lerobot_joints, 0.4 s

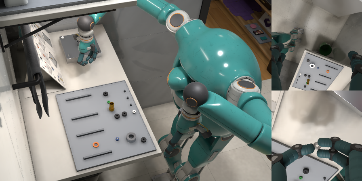R joints 67 90 -57 108 -85 84 8, 421 -386 83, -1 0 -100, -89 -46 1, 4, tips 0 -13 130, 12 10 131, -12 7 130. L joints 112 96 -65 115 -58 109 66, 339 320 319, -1 0 -100, 96 26 -1, 126, tips 0 75 145, 12 -74 147, -12 -74 147. Torso joints 470. Base. Camera 849 885 1350, -33 -59 -74, -90 42 6
{"right_j1.pos": 67.4, "right_j2.pos": 89.7, "right_j3.pos": -56.7, "right_j4.pos": 108.2, "right_j5.pos": -84.9, "right_j6.pos": 84.3, "right_j7.pos": 8.0, "right_grip.pos": 3, "right_thumb_x.pos": 0.0, "right_thumb_y.pos": -12.6, "right_thumb_z.pos": 129.7, "right_index_x.pos": 11.5, "right_index_y.pos": 9.8, "right_index_z.pos": 130.8, "right_middle_x.pos": -11.5, "right_middle_y.pos": 7.0, "right_middle_z.pos": 129.9, "left_j1.pos": 111.8, "left_j2.pos": 95.5, "left_j3.pos": -64.5, "left_j4.pos": 114.6, "left_j5.pos": -58.3, "left_j6.pos": 109.1, "left_j7.pos": 66.2, "left_grip.pos": 100, "left_thumb_x.pos": 0.0, "left_thumb_y.pos": 75.1, "left_thumb_z.pos": 145.4, "left_index_x.pos": 11.5, "left_index_y.pos": -74.0, "left_index_z.pos": 146.6, "left_middle_x.pos": -11.5, "left_middle_y.pos": -74.0, "left_middle_z.pos": 146.6, "t1.pos": 469.6, "forward.pos": 0.0, "left.pos": 0.0, "turn_left.pos": 0.0}

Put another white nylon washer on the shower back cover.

{"right_j1.pos": 65.9, "right_j2.pos": 88.2, "right_j3.pos": -56.6, "right_j4.pos": 86.4, "right_j5.pos": -84.7, "right_j6.pos": 84.9, "right_j7.pos": -12.9, "right_grip.pos": 0, "right_thumb_x.pos": 0.0, "right_thumb_y.pos": -10.1, "right_thumb_z.pos": 128.7, "right_index_x.pos": 11.5, "right_index_y.pos": 6.3, "right_index_z.pos": 129.2, "right_middle_x.pos": -11.5, "right_middle_y.pos": 6.4, "right_middle_z.pos": 129.9, "left_j1.pos": 111.8, "left_j2.pos": 95.5, "left_j3.pos": -64.5, "left_j4.pos": 114.6, "left_j5.pos": -58.3, "left_j6.pos": 109.2, "left_j7.pos": 66.2, "left_grip.pos": 100, "left_thumb_x.pos": 0.0, "left_thumb_y.pos": 75.1, "left_thumb_z.pos": 145.4, "left_index_x.pos": 11.5, "left_index_y.pos": -74.0, "left_index_z.pos": 146.6, "left_middle_x.pos": -11.5, "left_middle_y.pos": -74.0, "left_middle_z.pos": 146.6, "t1.pos": 469.5, "forward.pos": -0.2, "left.pos": -0.2, "turn_left.pos": 0.0}
